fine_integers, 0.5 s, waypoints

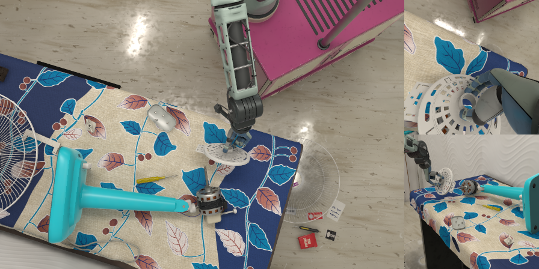R 678 424 133, 73 47 -50, -56 -2 -83, 26, tips 11 19 104, 21 56 105, 7 59 105, -9 36 47, -18 35 43. Camera 784 449 1352, -4 -9 -100, -88 47 0
67781,42407,13279,-16989,12778,-4195,2573,1093,1912,10428,2133,5638,10502,651,5851,10536,-860,3580,4676,-1847,3546,4273

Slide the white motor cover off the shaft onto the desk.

65892,46064,11358,-17403,19316,-3688,1061,1700,5414,8927,1756,3929,9900,397,3891,9658,-869,3594,4645,-1816,3551,4285
